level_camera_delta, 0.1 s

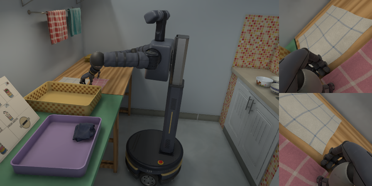R -367 658 1672, -1 100 0, -100 -1 -1, 25, tips 15 27 124, 21 66 126, 4 67 125, -13 67 122, -27 69 110. L -390 658 1470, -1 100 0, 97 1 -24, 24, tips 15 -27 125, 21 -66 126, 4 -67 125, -13 -67 122, -28 -69 109. Base. Camera 679, 2 43 90, 100 -5 0

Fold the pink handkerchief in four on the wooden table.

R503489500500500500499t500501500i500499500m500499500r501499499l500499500 L504489499500500500499t500499500i500501500m500501500r500501500l501501500 B500500500
